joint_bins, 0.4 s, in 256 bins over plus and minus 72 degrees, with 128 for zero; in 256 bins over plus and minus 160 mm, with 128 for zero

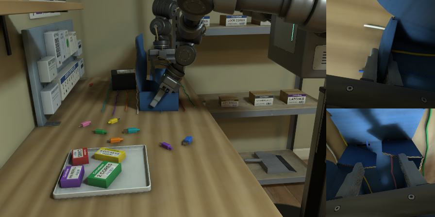R joints 102 27 -108 92 -68 16 57, 563 -180 77, -2 18 -98, -99 -15 -1, 61. L joints 103 -3 -122 98 -64 -26 14, 584 25 34, 57 1 -82, 4 -100 1, 11. Torso joints 703. Base. Camera 489 1053 371, 6 -94 -33, -100 -5 -2

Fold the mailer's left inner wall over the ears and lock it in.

129 128 128 128 127 129 128 142 128 128 128 127 128 129 127 7 129 128 128 128
